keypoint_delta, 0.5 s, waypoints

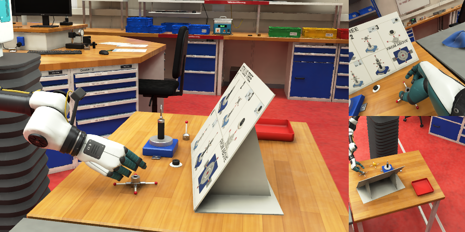R -91 374 893, 53 59 62, 76 -1 -65, 24, tips 15 19 125, 15 74 126, 6 43 74, -10 41 66, -21 39 60. Base. Camera 437, 0 28 96, 100 -2 0

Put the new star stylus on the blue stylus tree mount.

R501540500503499498496500504t500502500i500500500m500500500r500500500l500499500 B500500500
